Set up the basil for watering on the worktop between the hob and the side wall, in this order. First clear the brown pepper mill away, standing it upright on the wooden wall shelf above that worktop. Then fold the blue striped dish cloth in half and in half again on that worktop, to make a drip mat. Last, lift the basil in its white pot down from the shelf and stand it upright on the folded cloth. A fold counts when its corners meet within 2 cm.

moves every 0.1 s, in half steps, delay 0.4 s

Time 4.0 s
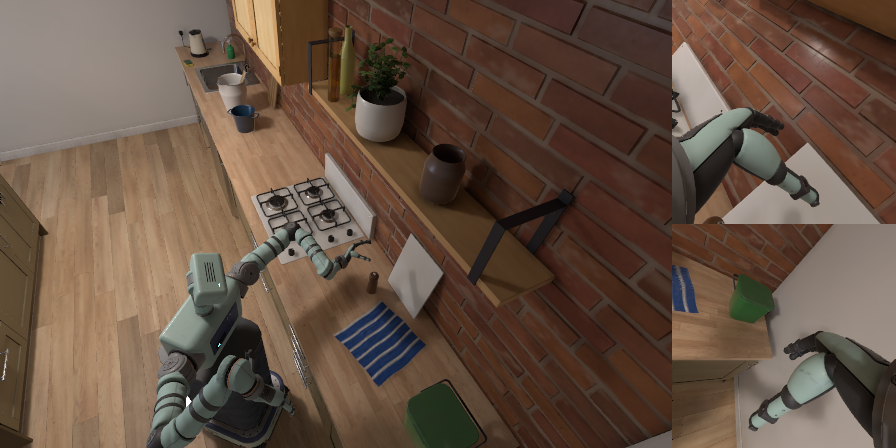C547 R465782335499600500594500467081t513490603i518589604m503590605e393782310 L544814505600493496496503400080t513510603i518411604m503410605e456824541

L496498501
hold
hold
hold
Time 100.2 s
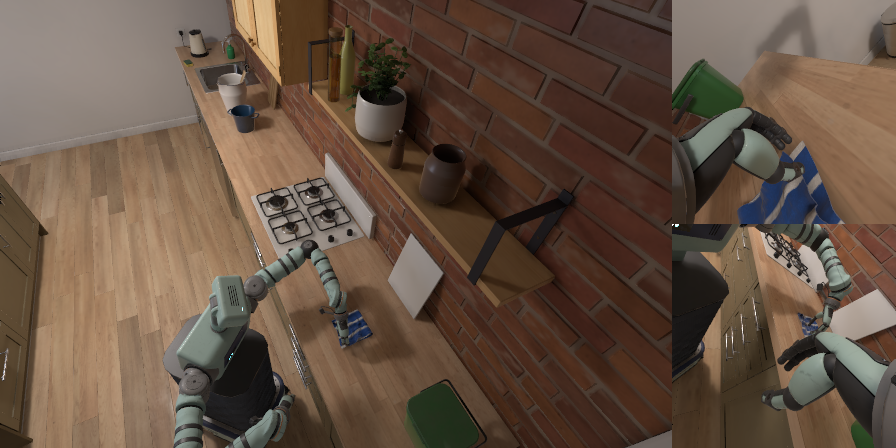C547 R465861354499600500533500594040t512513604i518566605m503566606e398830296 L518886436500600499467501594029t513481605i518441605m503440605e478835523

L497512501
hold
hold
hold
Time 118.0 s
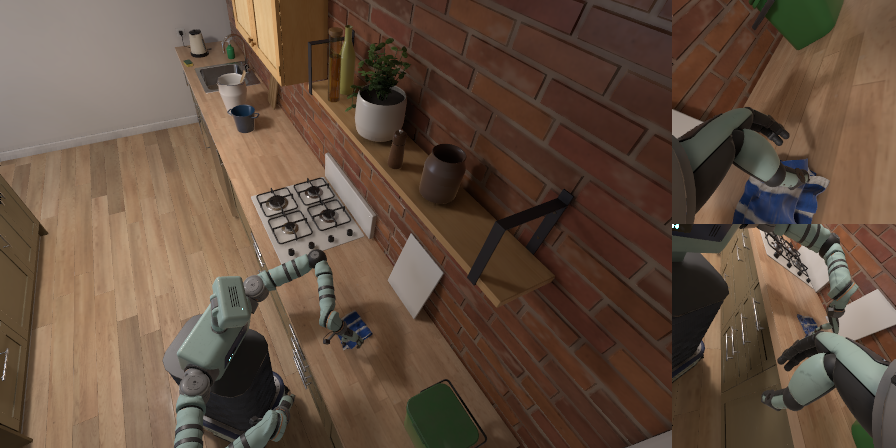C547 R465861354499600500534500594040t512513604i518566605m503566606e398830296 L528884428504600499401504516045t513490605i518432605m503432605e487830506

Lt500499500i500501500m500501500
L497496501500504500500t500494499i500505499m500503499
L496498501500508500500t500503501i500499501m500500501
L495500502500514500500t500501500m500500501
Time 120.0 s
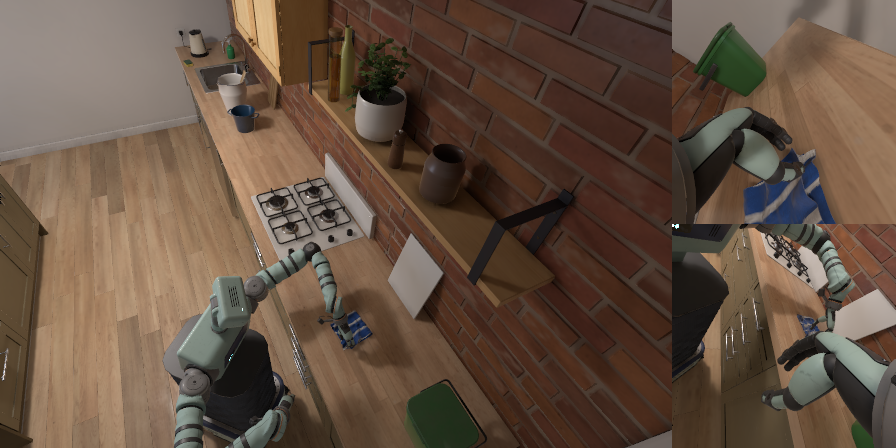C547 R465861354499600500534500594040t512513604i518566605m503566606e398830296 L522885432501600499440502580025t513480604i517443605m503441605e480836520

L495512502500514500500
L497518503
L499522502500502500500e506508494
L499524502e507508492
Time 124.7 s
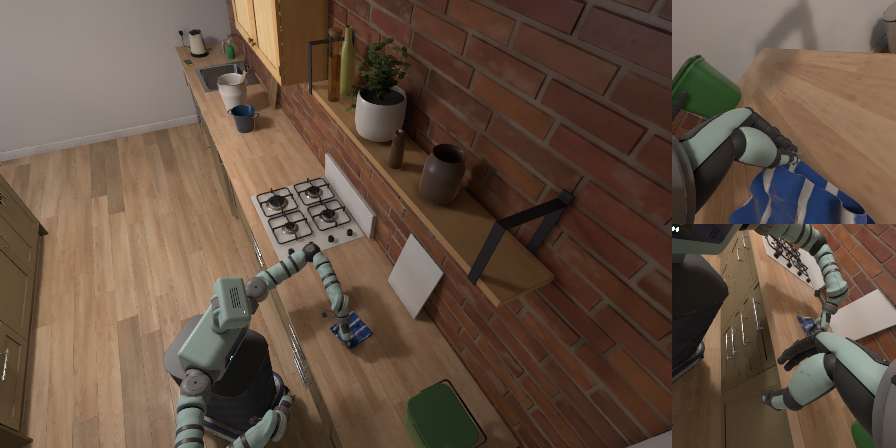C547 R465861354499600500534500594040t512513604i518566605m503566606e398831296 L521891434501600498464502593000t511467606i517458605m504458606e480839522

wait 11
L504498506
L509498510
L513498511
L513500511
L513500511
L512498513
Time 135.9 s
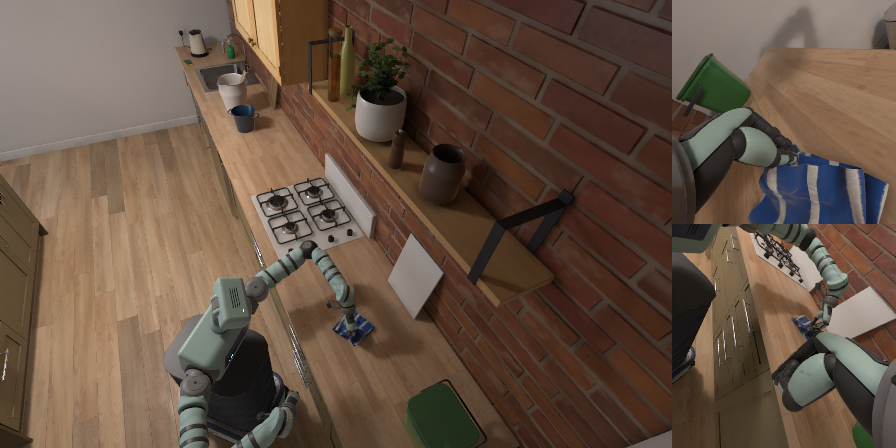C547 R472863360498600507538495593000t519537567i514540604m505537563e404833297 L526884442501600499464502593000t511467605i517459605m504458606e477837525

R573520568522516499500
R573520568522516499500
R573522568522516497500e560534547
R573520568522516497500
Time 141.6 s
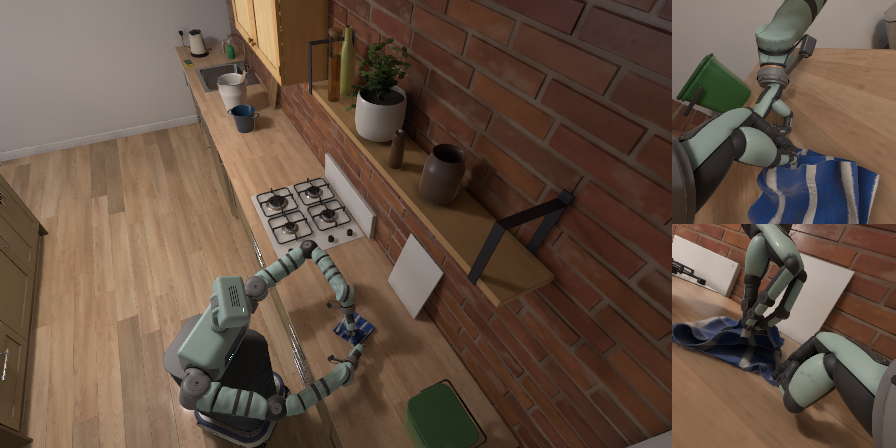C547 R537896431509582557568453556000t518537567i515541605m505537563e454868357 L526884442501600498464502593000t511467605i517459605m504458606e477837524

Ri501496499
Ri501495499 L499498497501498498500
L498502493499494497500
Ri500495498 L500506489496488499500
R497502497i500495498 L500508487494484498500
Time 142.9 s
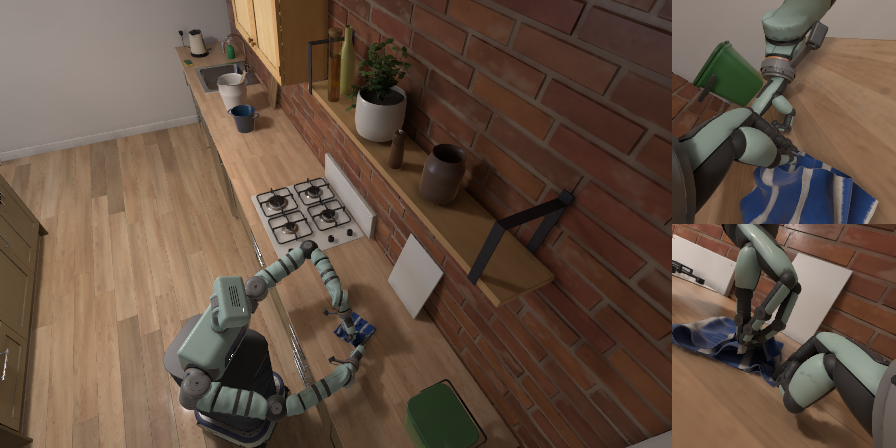C547 R538896430509582557569453556000t518537567i515539604m505537563e454868358 L527888438506600492446510584000t511467605i517459605m504458606e477838525

R496502499i500498499 L508502503
Ri500498499 L508500507
L509500510
L511500512
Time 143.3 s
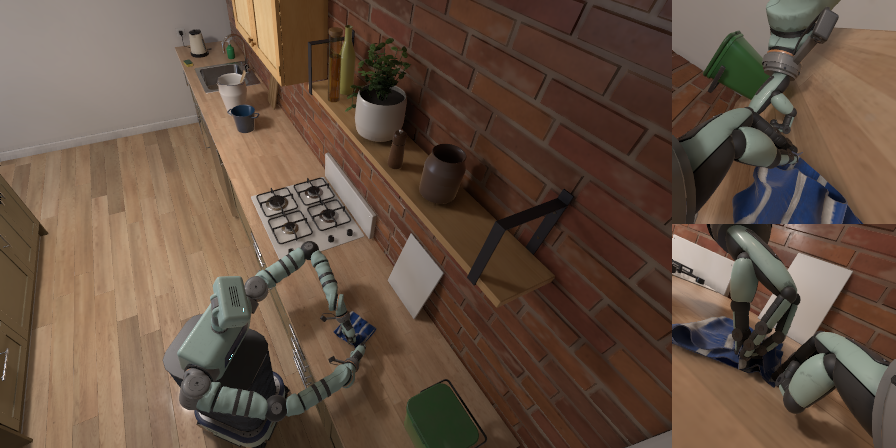C547 R538896430509582557569453556000t518537567i515539604m505537563e454868358 L527891436509599490438514577000t511467605i517459605m504458606e478839524

L511498512
Ri500499499 L511498510
L506498506
Ri500500499 L501498503
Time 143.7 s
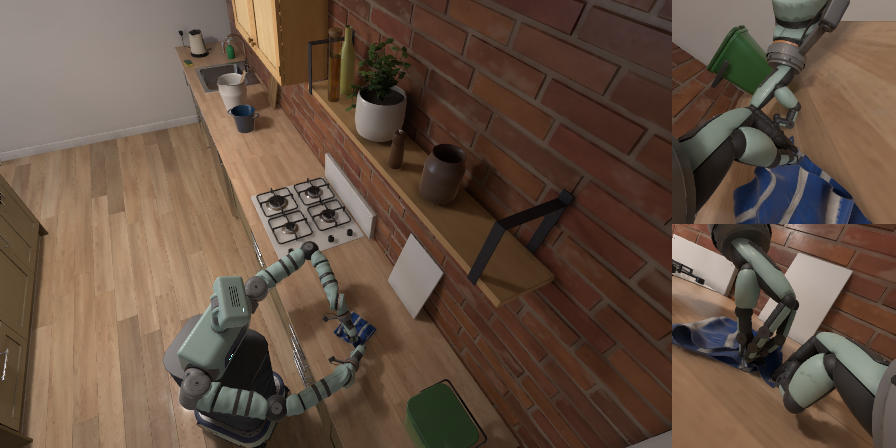C547 R538896430509582557569453556000t518537567i515538604m505537563e454868358 L530892438509599489437514576000t511467605i517459605m504458606e477839525

hold
hold
Ri500501500
hold
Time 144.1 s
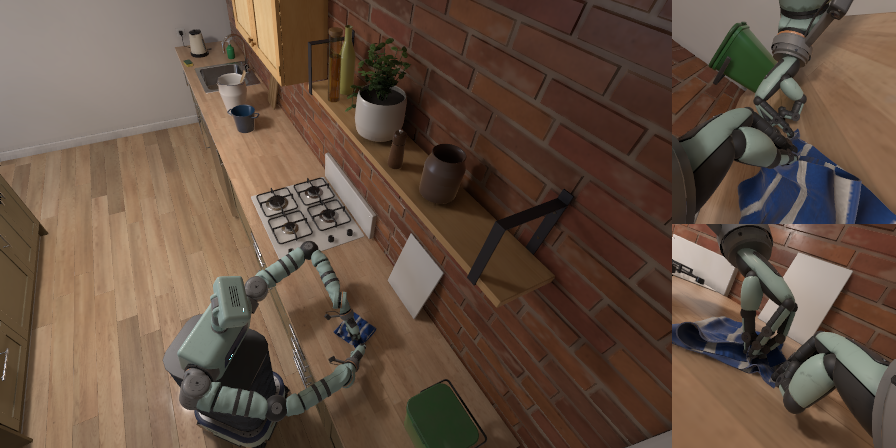C547 R538896430509582557569453556000t518537567i515538604m505537563e454868358 L532892440509599489437514576000t511467605i517459605m504458606e477840525

hold
Ri499502500 L497498497
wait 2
Ri499502500
Ri499502500
Ri499503500
Ri499503500
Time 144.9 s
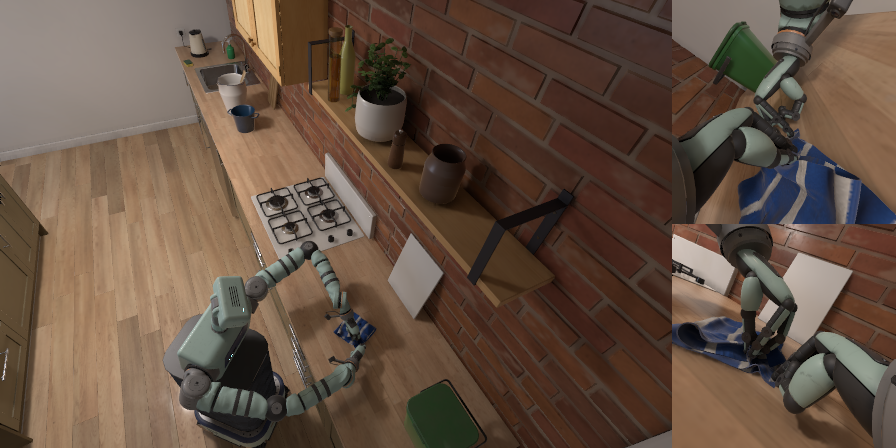C547 R538896430509582557569453556000t518537567i515539604m505537563e454868358 L532892440509599489437514576000t511466605i517459605m504458606e477840525

Ri499504500
Ri499504500
Ri499505501
Ri499505501
Ri499506501
Ri499506501
Ri499507501
Ri498507501
Ri498507501
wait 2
R496502501i499505500
Ri499505500
Ri499504500
Ri499504500
Ri499503500
Ri499503500
Ri499503500
Ri499503500
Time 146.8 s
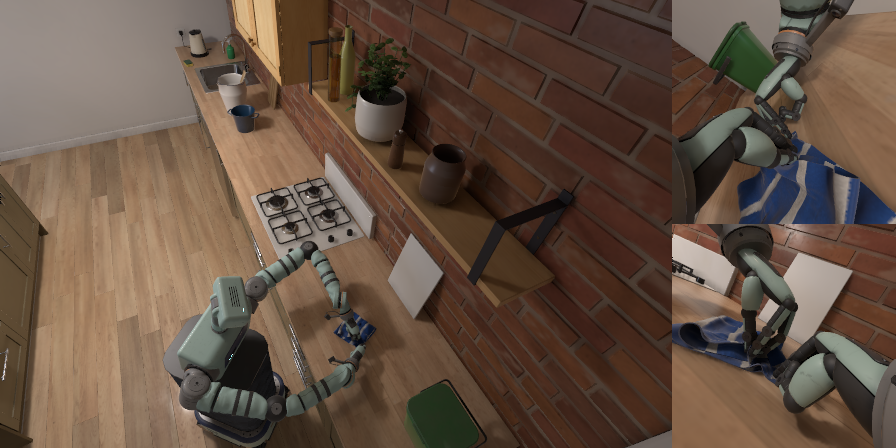C547 R538896430509582557569453556000t518537567i514543605m505537563e454869358 L532892440509599489437514576000t511466605i517459605m504458606e477840525

Ri499503500
Ri499503500
Ri499502500
Ri499502500
Ri499502500
Ri499502500
Ri499502500
Ri499502500
Ri499502500
Ri500501499
Ri500501499
hold
Ri500501499
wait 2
Ri500501499
hold
Ri500501499
Ri500501499
Ri500501499
Ri500501499
Ri500501499
Ri500501499
Ri500501499
Ri500501499
Ri500501499 L503498499
Ri500501499 L506500500
Ri500501499 L506500500
Ri500501499 L506498500t504477491i499514494
Ri500501499 L502498501t503486495i500507497m500502498
Ri500501499 L497498501t502500498i501495500m500493499
Ri499501499 L495498502t501509499i500487500m500491499
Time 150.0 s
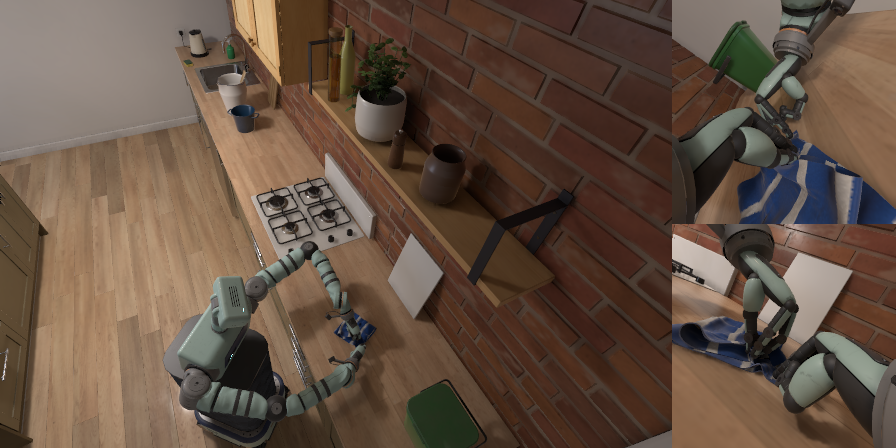C547 R538896430509582557569453556000t518537567i514543605m505537563e454869358 L533892440509599489437514576000t511466605i517459605m504458606e477840525

Ri499501499 L495496502t502510499i500485500m500488500
Ri500501499 L495496502t502510499i499486499
Ri500501499 L495498502t501505500i500493499m500495500
Ri500500499 L495498502t500501500i500499500
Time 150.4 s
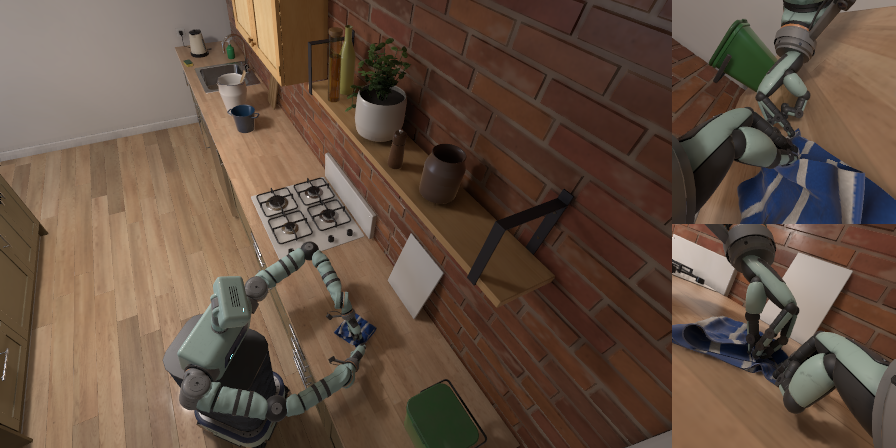C547 R538896430509582557569453556000t518537567i514543605m505537563e454869358 L534893440509599489437514576000t511467605i518459605m504456606e477840525

Ri500500499 L495494502
Ri500500499 L496486501
Ri500501499 L496478499
Ri500501499 L496476499
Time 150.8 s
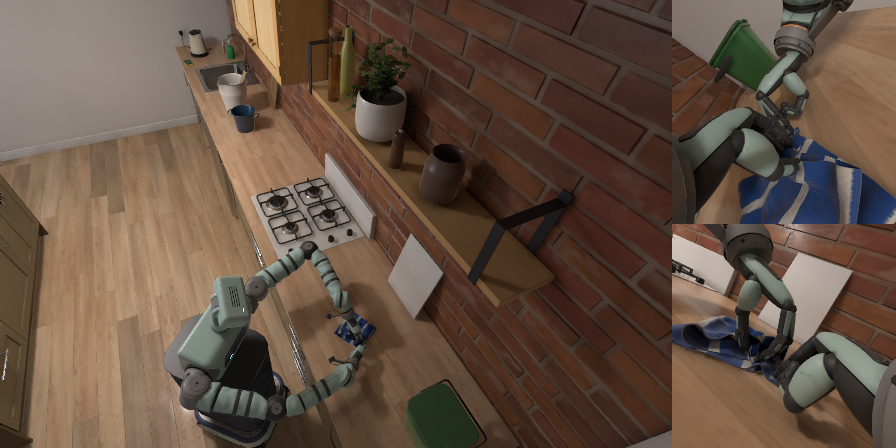C547 R538896430509582557569453556000t518537567i514543605m505537563e454869358 L533893441509599489437514576019t513477604i517444605m504445605e477840526

Ri500501499 L496474501500498500500
Ri500501499 L490474503502494501500
Ri500501499 L487476506503490503500
Ri499501499 L480478508505488504500
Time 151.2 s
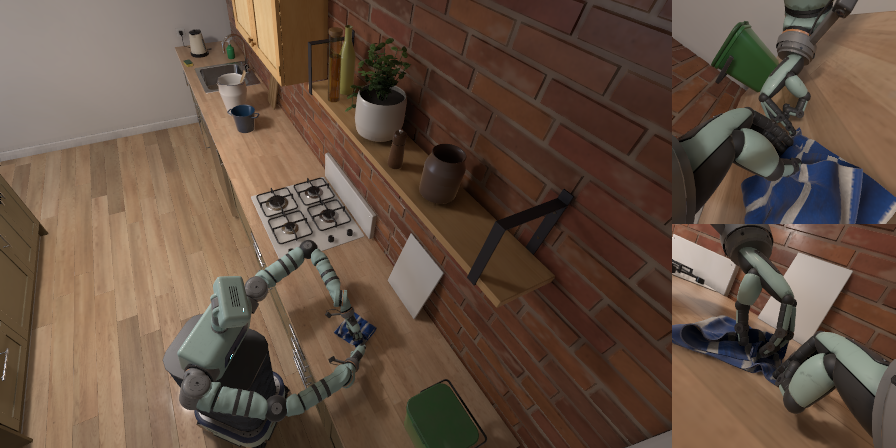C547 R538896430509582557569453556000t518537567i514542605m505537563e454869358 L532890441509599489437514576018t513476604i518445605m504445605e476838526

L475480510505486504500
L479484512505486504500
L485488507503490503500
hold
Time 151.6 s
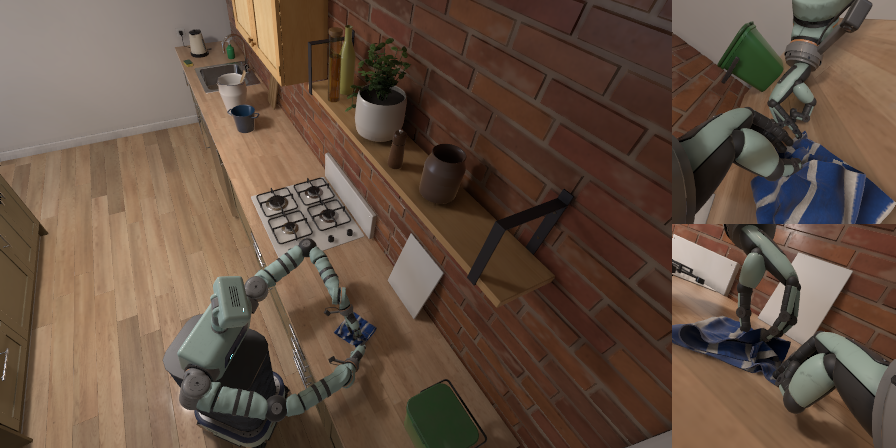C547 R538896430509582557569453556000t518537567i514543605m505537563e454869358 L531886442509599491433513573018t513476604i518445605m504445605e475837527

L496496499
L498496499502500501500
hold
hold
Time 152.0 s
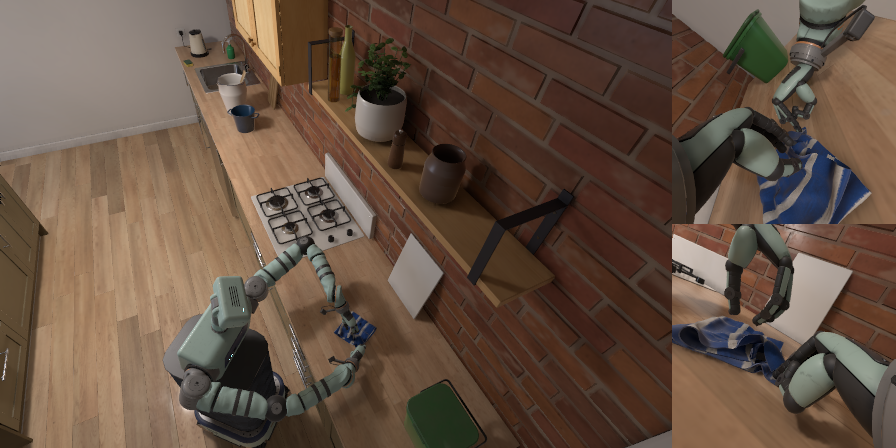C547 R538896430509582557569453556000t518537567i514543605m505537563e454869358 L527882445507600494426509567018t513476604i518445605m504445605e473834528

L494506500498500499500t500497500i500503500m500503500
L489516502495500496500i500501500m500501500
L487518506496500494500t501491498i500505499m500502500
L488518504496500494500t500496500i500504500m500503500
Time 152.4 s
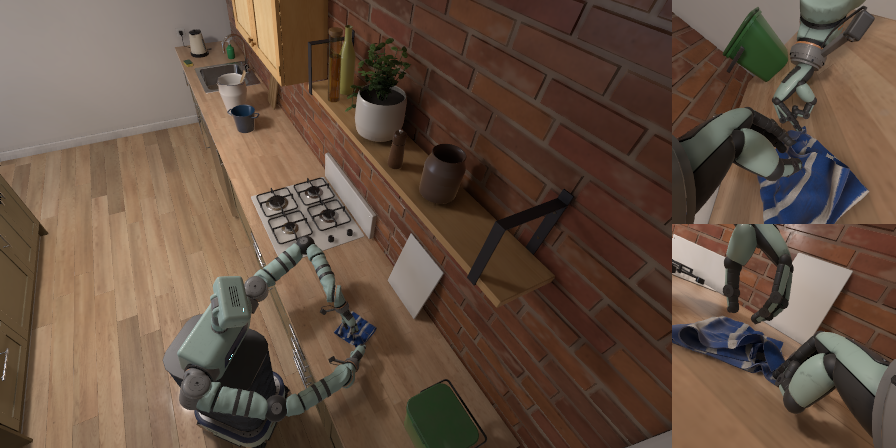C547 R538896430509582557569453556000t518537567i514543605m505537563e454869358 L527882445506600495426508567018t513476604i518445605m504445605e473834528

L490520503495500496500t500497500i500504500m500504500
L493518502t499499501i500503500m500504500
L496518501499500497500t499498500i500504500m500505500
L496518499t500497500i500504500m500504500e503500499
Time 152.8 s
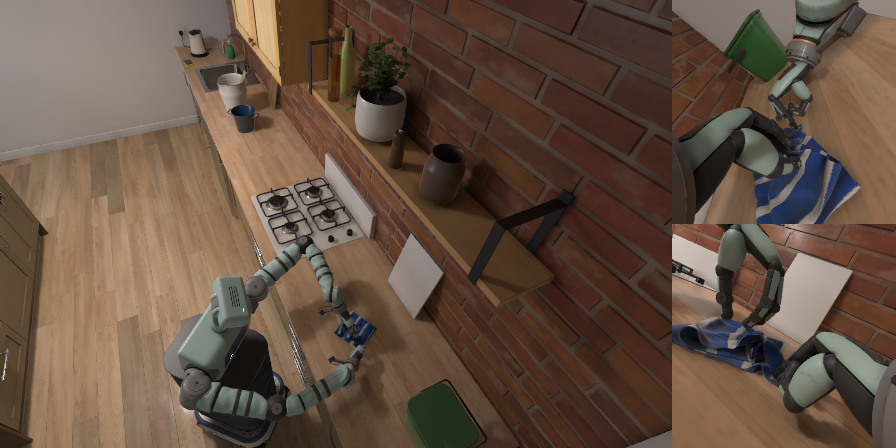C547 R538896430509582557569453556000t518537567i514542605m505537563e454869358 L525885446509599493426511566013t513473604i518447605m504447605e471835530

L496516499t500496500i500504500m500505500
L498514499i500505500m500505500
L498510499t500496500m500505500
Ri500501499 Lt500496500i500505499m500505500
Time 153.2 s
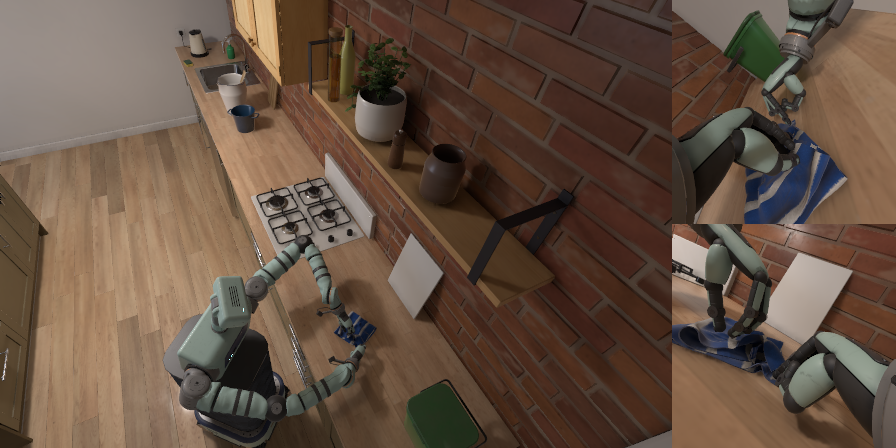C547 R538896430509582557569453556000t518537567i514543605m505537563e454869358 L524890446511599490426515566005t513469604i518452605m504451605e470836532

Ri500501500 Lt500495500i500505499m500505500
Lt500495500i500505499
Lt500494499i500504499m500502499
L498504499t501489497i499507498m500504498
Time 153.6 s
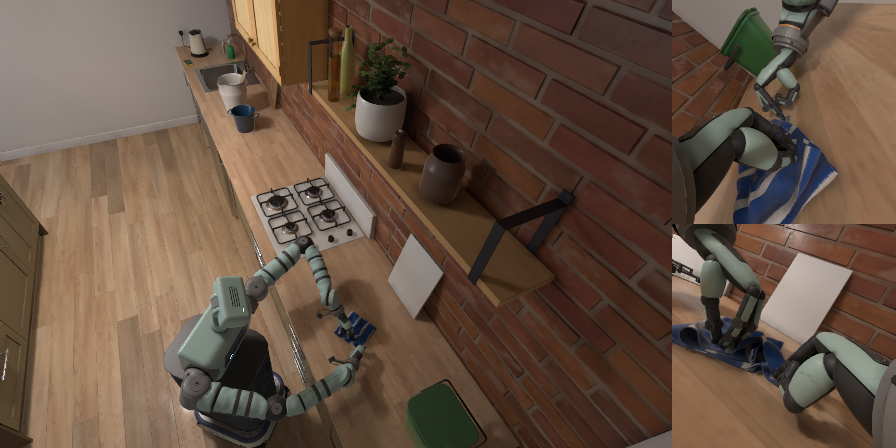C547 R538896430509582557569453556000t518537567i514542605m505537563e454869358 L524894446511599490427515566000t513466604i518456606m504457605e470837531

L498506499t502481493i498512495m501507497
L499506497t502477491i497515493m501509496
Ri499502500 L501506498t503478491i497515493
Ri499502500
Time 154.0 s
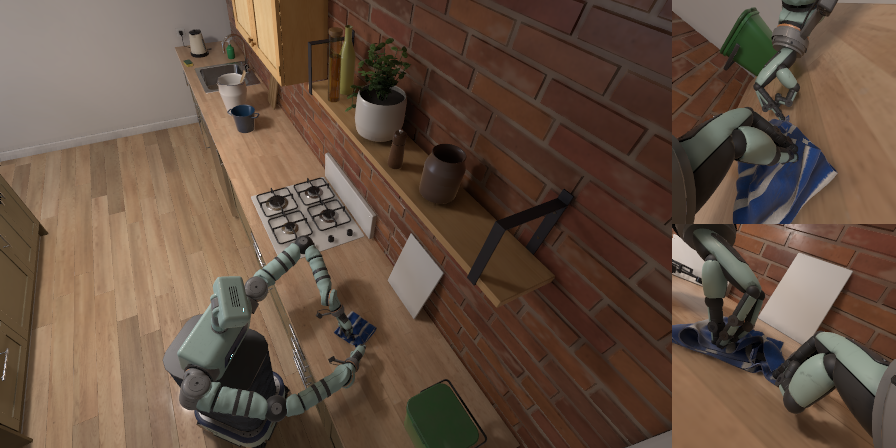C547 R538896430509582557569453556000t518537567i514543605m505537563e454869358 L524894446511599490426515566000t513465606i519457606m503460606e470837531

Ri499502500
Ri499501499
Ri499501499
R498504499
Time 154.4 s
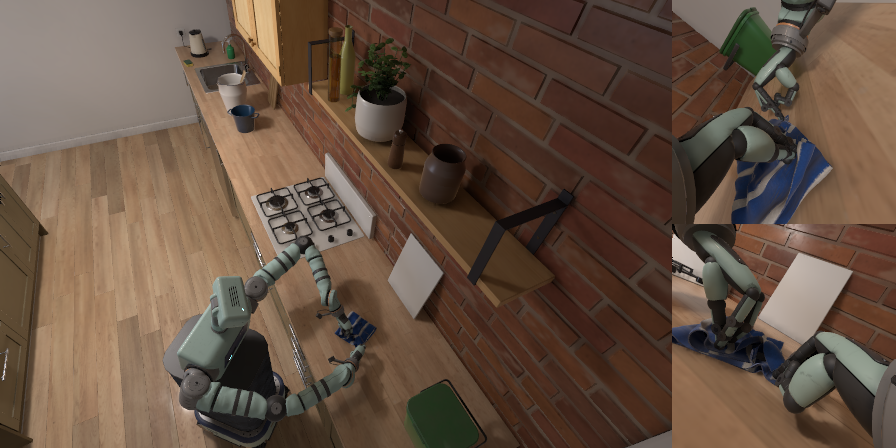C547 R537896430509582557569453556000t518537567i514543605m505537563e454869358 L524894446512599490427515566000t512460605i519459605m503463605e471837531

R502504494 L500506500
R506502489
R508504488 L500508500
R510504491i499502500
R506506494i499502500 Lm502505497
Ri499503500
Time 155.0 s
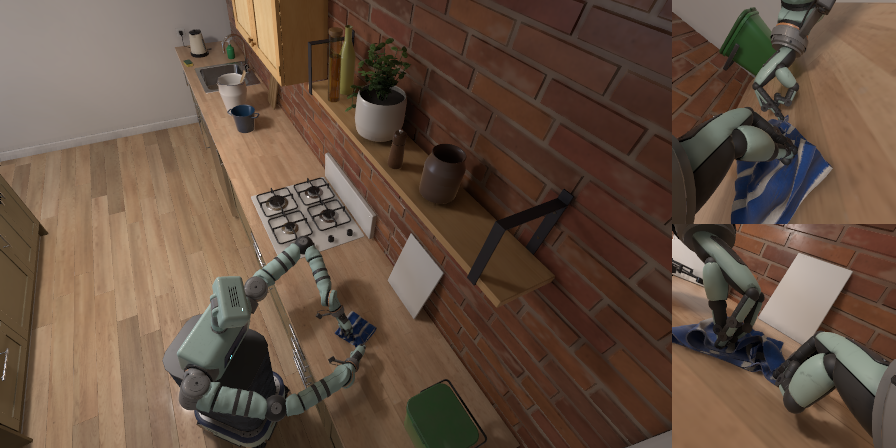C547 R538896429509582557568453556000t518537567i514542605m505537563e454869359 L524894446512599490427515566000t511459604i518460605m503463605e471837531

Ri499503500
Ri499504500
Ri499504500 L499510497
Ri499504500
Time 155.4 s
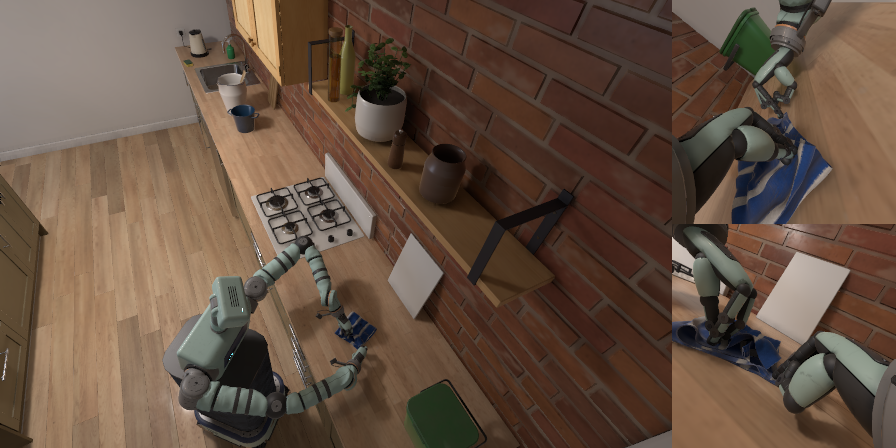C547 R539896428509581557568453556000t518537567i514541605m505537563e454869360 L524894446512599490427515566000t511459604i518460605m503463605e471837531

R499504497i499504500 L499508497
R499498497i499504500
R499490497i499504500
R495482496i499504500
R489478494i499503500
R485480495501498498500i500499500
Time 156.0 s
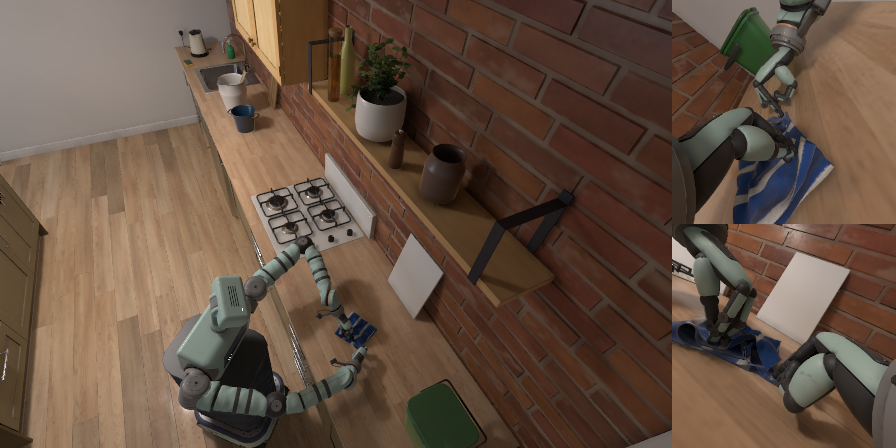C547 R539896428509581557568453556000t518537567i514542605m505537563e454869360 L524894446512599490427515566000t513459604i518459605m505462605e471837531

R483482494
R487490495500500500500i500499500
R492496497
hold
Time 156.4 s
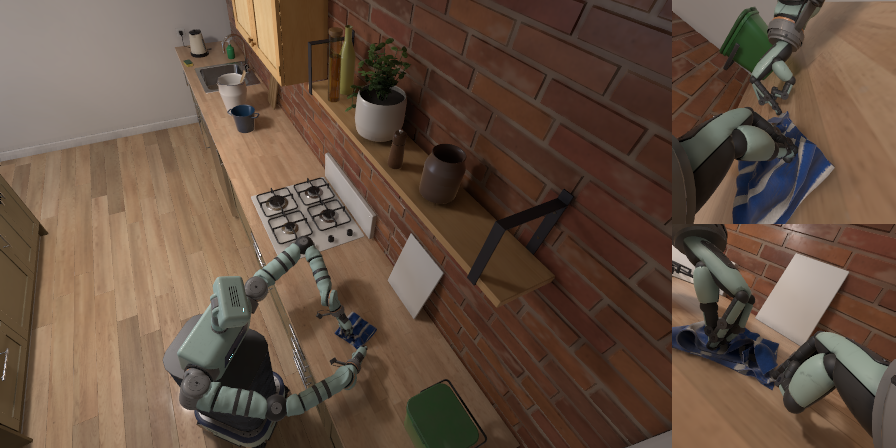C547 R539893427509582557569453556000t518537567i514542605m505537563e454867357 L524894446512599490427515566000t513459604i518459605m505462605e471837531

hold
hold
hold
hold
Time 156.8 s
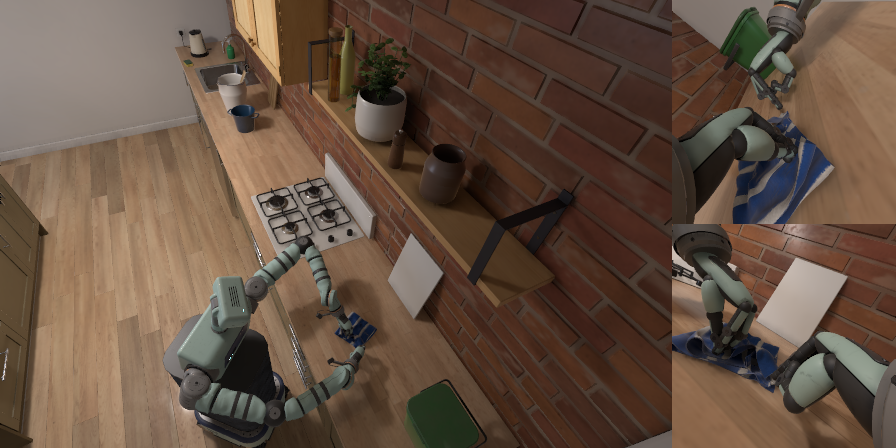C547 R536891427509582557568453556000t518537567i514540605m505537563e454867353 L524894446512599490427515566000t513459604i518459605m505462605e471837531

R501500498
hold
R498498499
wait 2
R490496505
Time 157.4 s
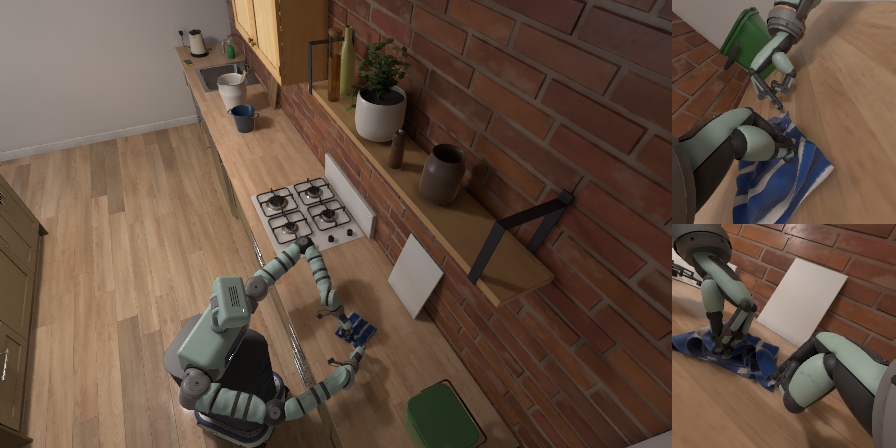C547 R537891427509582557568453556000t518537567i514540605m505537563e454867353 L524894446512599490427515566000t513459604i518459605m505462605e471837531

R482496515
R481498519
R480502520
R487504519
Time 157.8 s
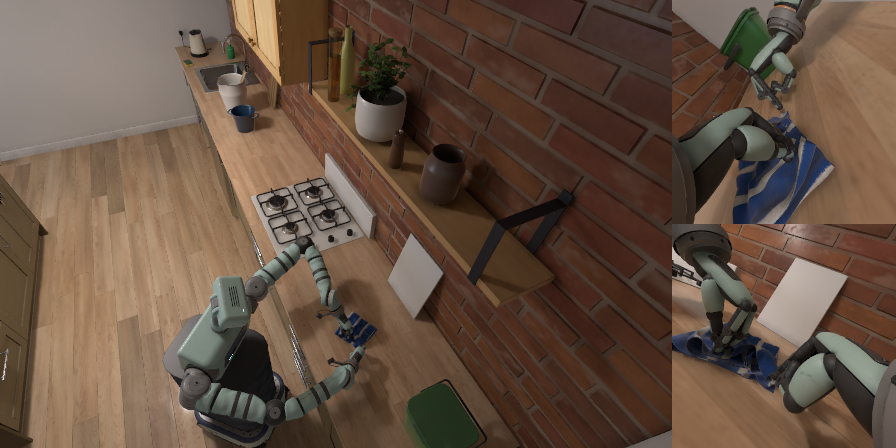C547 R536891427509582557568453556000t518537567i514540605m505537563e454867353 L524894446512599490427515566000t513459604i518459605m505462605e471837531

R495506515
R499510515
R500512513
R501512509
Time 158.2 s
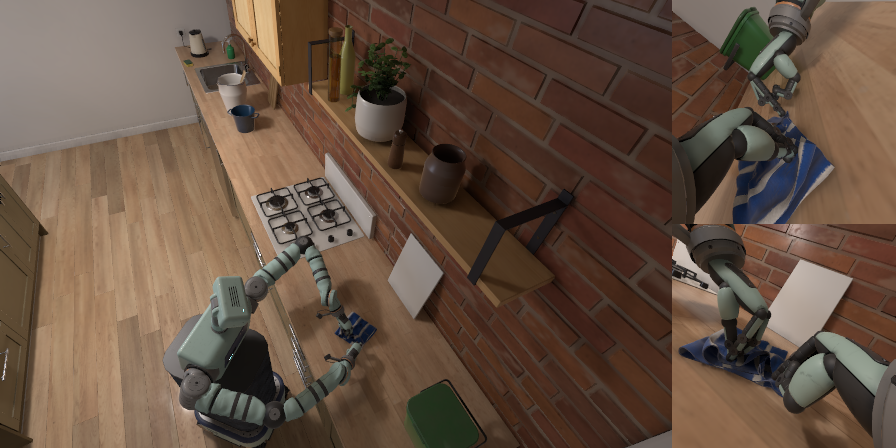C547 R533892431509582557568453556000t518537567i514540605m505537563e453867351 L524894446512599490427515566000t513459604i518459605m505462605e471837531

R500510506
R499506502
R498502499
hold
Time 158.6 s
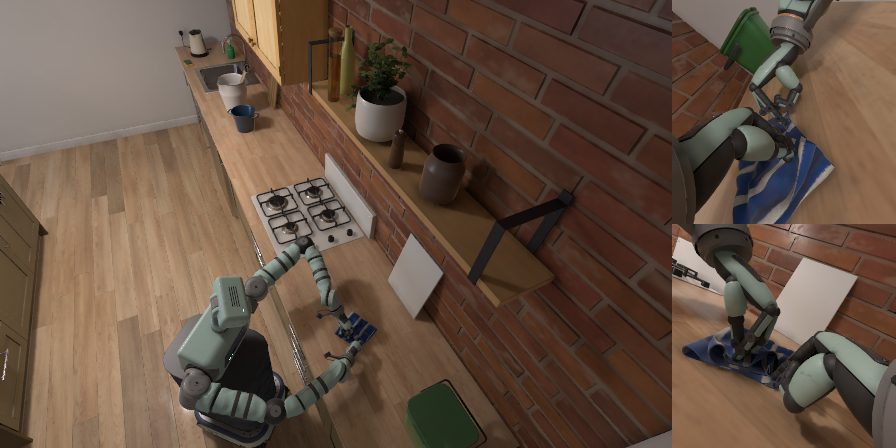C547 R533895434509582557568453556000t518537567i514540605m505537563e454868354 L524894446512599490427515566000t513459604i518459605m505462605e471837531

hold
hold
R498504499
hold
hold
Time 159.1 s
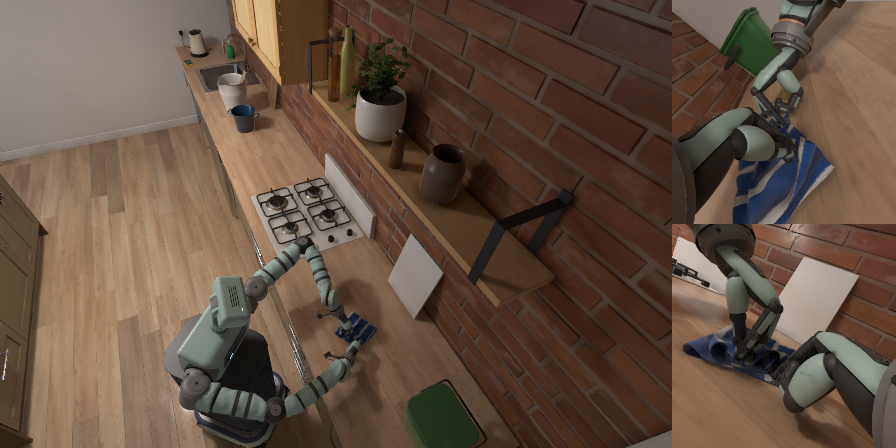C547 R533895435509582557568453556000t518537567i514540605m505537563e454869356 L524894446512599490427515566000t513459604i518459605m505462605e471837531

hold
R500502500
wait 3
R499502496
R505502491
R508502488
R508504488
R508504488
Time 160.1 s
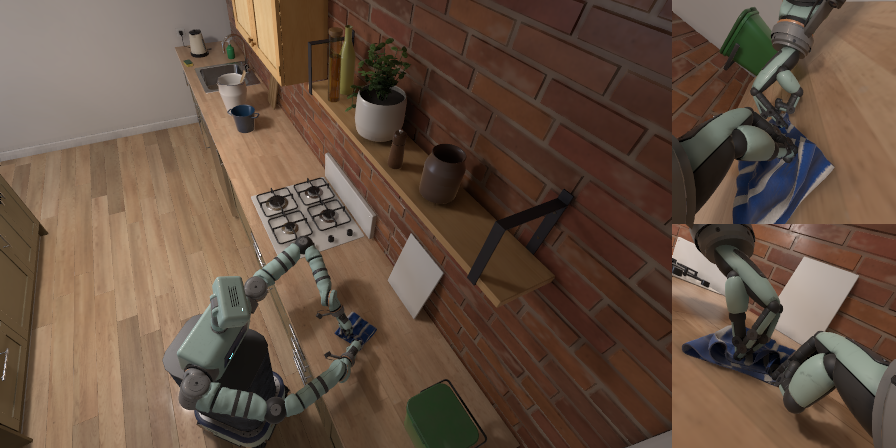C547 R533895435509582557568453556000t518537567i514540605m505537563e454869356 L524894446512599490427515566000t513459604i518459605m505462605e471837531

R511504487
R511504487i500499500
R510504484
R510504482 Lm499507496
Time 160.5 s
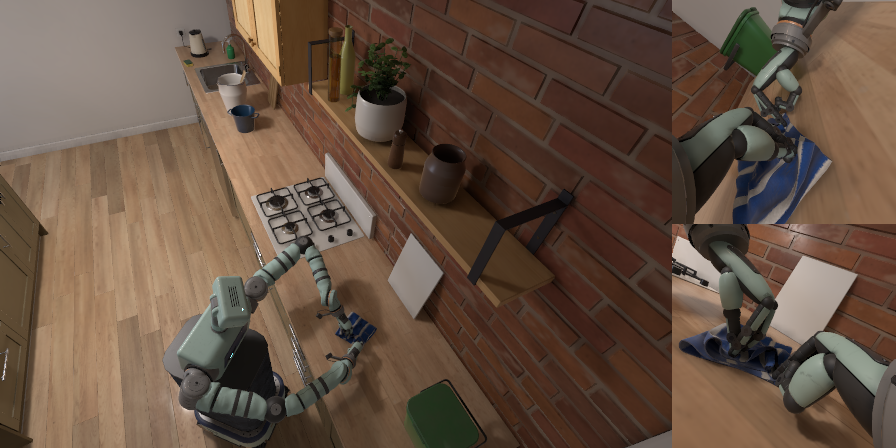C547 R535896433509582557568453556000t518537567i514541605m505537563e454870357 L524894446512599490427515566000t513459604i518459605m505462605e471837531

R512506485i500498499
R512506483 L498510499
R513508481
R510508484i500501500 Lm502506497
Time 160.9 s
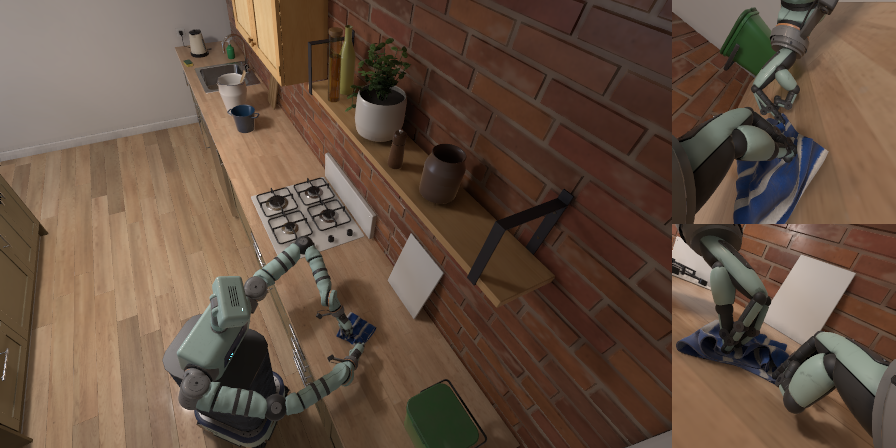C547 R537896432509581557568453556000t518537567i514541605m505537563e454870359 L524894446512599490427516566000t513459604i518459605m506462605e471837531

Ri500501500 L499510502
hold
hold
hold
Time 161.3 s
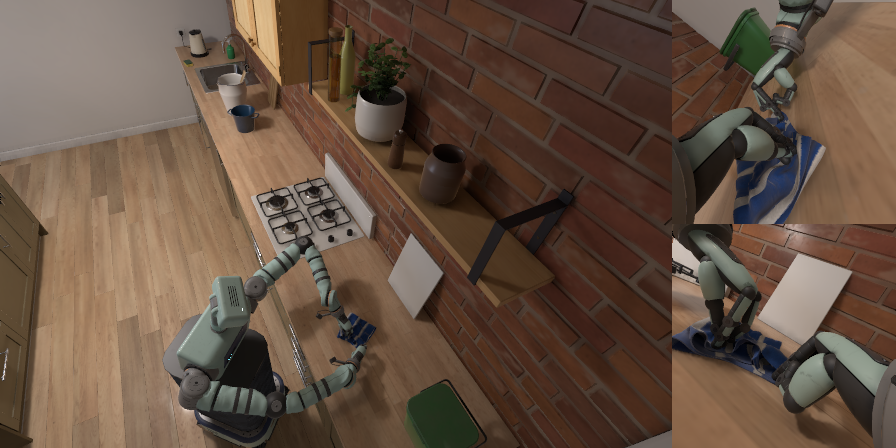C547 R539896429509581558568453556000t518537567i515539604m505537563e454869361 L524894446512599490427516566000t511457604i518459605m502462604e471837531

Ri499501500
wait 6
Ri499502500
hold
hold
hold
hold
hold
Ri499503500
hold
hold
hold
hold
Ri499503500
Ri499503500
Ri499504500
hold
Ri498505501
hold
Ri498506501
Ri498506501
Ri498506501
Ri498505500
hold
Ri498505500
Ri498506501
Ri498506501
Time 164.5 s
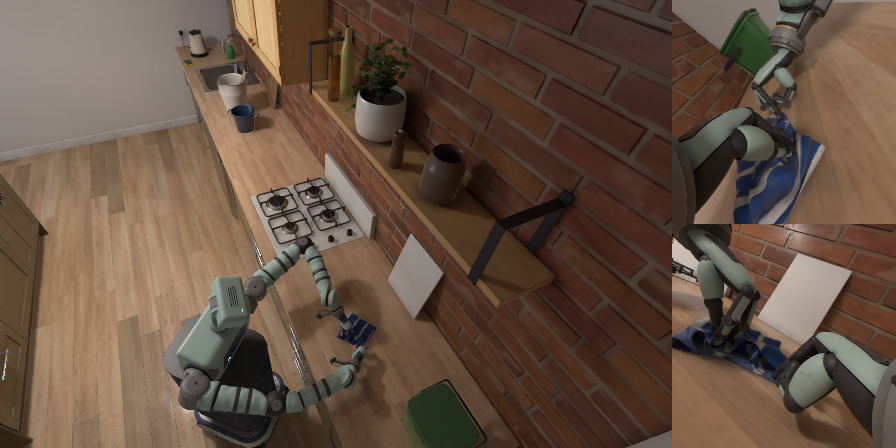C547 R539896429509581558568453556000t518537567i514542605m505537563e454869362 L524894446512599490427516566000t511457603i518459605m502462604e471837531

Ri498506501
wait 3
Ri498506501
Ri498506501
R505502493i498506501 L499506502
R504496495 L499498502
R501490496i498505500 L498488499
R497484497 L496480499
R493480495i499504500 L494476500501496503500
R492482493i500498500 L494478500501490503500
R493486491i500497499 L494480500501484503500
